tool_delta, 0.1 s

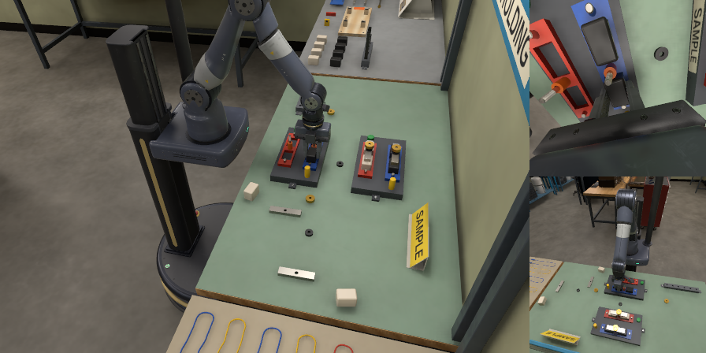R 108 918 1109, 0 100 0, 96 0 -27, 31. Base. Camera 1816, -4 67 74, 100 6 0

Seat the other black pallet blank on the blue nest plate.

R500500502500500500491 B500500500
